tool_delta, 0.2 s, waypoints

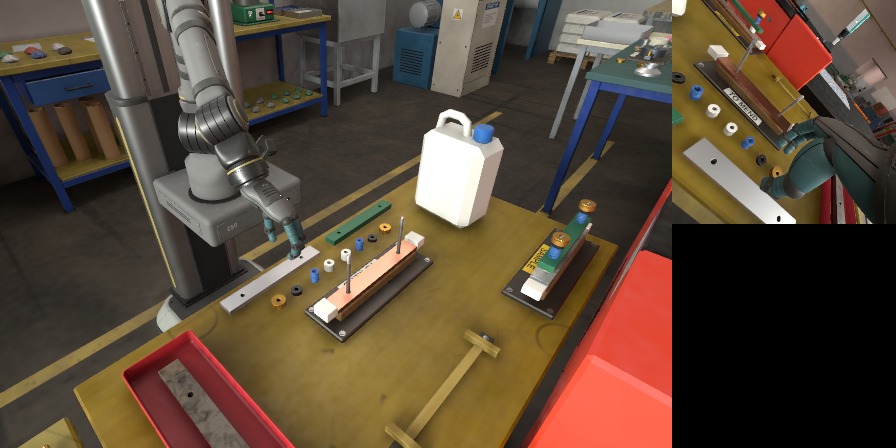R -88 411 503, 0 100 0, 72 0 -70, 43, tips 13 12 104, 20 67 105, 5 67 105. Base. Camera 497, 0 59 81, 100 0 0

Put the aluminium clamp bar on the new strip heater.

R485481530501500500501t500499500i500500500m500500500 B500500500
